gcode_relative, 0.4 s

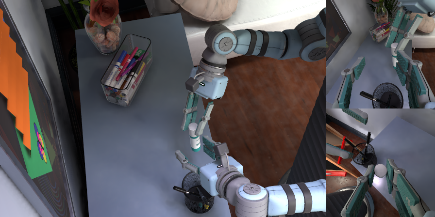R 513 -104 860, 38 48 -79, 67 -73 -12, 23. L 528 -18 887, 34 -82 -45, -94 -29 -18, 64. Camera 619 504 1894, -3 -55 -84, -99 16 -7

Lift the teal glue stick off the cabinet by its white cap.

T1 G91 G1 X26.1 Y-1.8 Z42.1 A6.5 B3.8 C-12.4 S0.0
T2 G91 G1 X3.7 Y-7.9 Z-4.5 A-3.2 B1.9 C4.5 S63.6
